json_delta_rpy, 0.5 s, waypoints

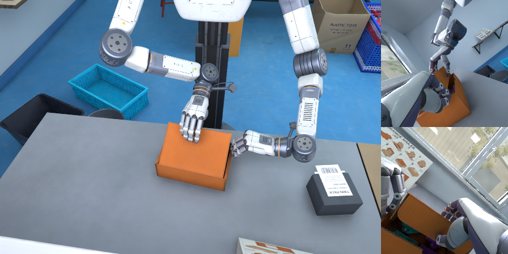R 477 -3 886, 48 -7 -87, 87 -11 49, 44, tips 15 16 124, 21 75 125, 4 75 125, -13 74 122, -27 73 110. L 477 135 845, -8 -64 -76, 10 76 -64, 0, tips 14 -40 124, 22 -48 125, 4 -50 126, -13 -47 122, -28 -49 109. Base. Camera 1093 76 1608, -67 -11 -74, -14 99 -1

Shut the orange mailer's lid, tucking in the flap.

{"right": {"position": {"x": -1.1, "y": -0.2, "z": -11.8}, "rotation": {"roll": -0.7, "pitch": -4.8, "yaw": 0.1}, "grip": 0.29, "thumb": {"thumb_x": 2.0, "thumb_y": 5.4, "thumb_z": -0.7}, "index": {"index_x": 0.0, "index_y": -0.9, "index_z": -0.6}, "middle": {"middle_x": 0.0, "middle_y": -0.8, "middle_z": -0.6}, "ring": {"ring_x": 0.0, "ring_y": 1.0, "ring_z": 0.0}, "little": {"little_x": 0.0, "little_y": 0.2, "little_z": 0.0}}, "left": {"position": {"x": -0.1, "y": 0.9, "z": -2.0}, "rotation": {"roll": 0.2, "pitch": 0.3, "yaw": 0.0}, "thumb": {"thumb_x": 0.4, "thumb_y": -4.0, "thumb_z": -1.1}, "index": {"index_x": 0.0, "index_y": -0.2, "index_z": 0.0}, "middle": {"middle_x": 0.2, "middle_y": 1.2, "middle_z": -0.7}, "ring": {"ring_x": 0.0, "ring_y": 0.1, "ring_z": 0.0}, "little": {"little_x": 0.0, "little_y": -0.4, "little_z": 0.0}}}
